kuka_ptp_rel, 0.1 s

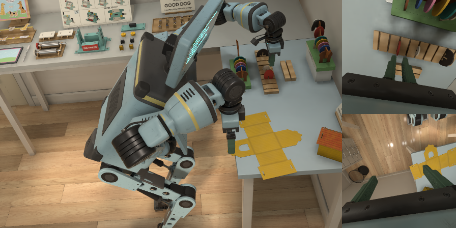R joints 49 136 20 108 -34 102 -153, 329 -354 327, 0 0 -100, 0 100 0, 110. L joints 140 43 -90 91 -79 99 -130, 564 247 112, 0 -1 -100, -1 100 -1, 15. Torso joints 262. Base. Camera 271 -1170 1268, -10 70 -71, 99 2 -12

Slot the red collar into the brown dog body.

R: PTP_REL {A1 -0.04, A2 -0.05, A3 -0.04, A4 -0.03, A5 -0.05, A6 0.00, A7 -0.04}
L: PTP_REL {A1 -0.21, A2 -0.38, A3 -0.15, A4 -0.36, A5 -0.26, A6 -0.15, A7 -0.08}
